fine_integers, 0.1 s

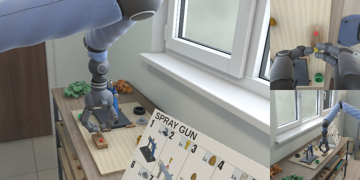R 618 -180 60, -1 1 -100, -96 29 1, 2, tips 0 -15 158, 15 10 160, -15 10 160. Camera 152 -1059 603, 55 76 -35, 82 -58 3
61848,-18005,6014,-18688,25247,175,201,0,-1454,15832,1517,1036,15980,-1517,958,15982

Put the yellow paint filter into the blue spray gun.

61837,-18003,6293,-18707,25260,179,22,0,-1433,15785,1517,939,15946,-1517,877,15954
